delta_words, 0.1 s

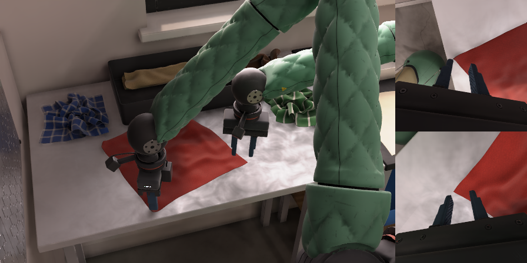R 118 902 957, -2 100 1, -100 -2 9, 33. L -102 902 792, 1 100 2, 8 -2 100, 32. Camera 943, 0 66 75, 100 0 0

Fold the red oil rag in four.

R right 2 down 15 near 2 cw 3 L left 3 down 14 near 2 cw 1
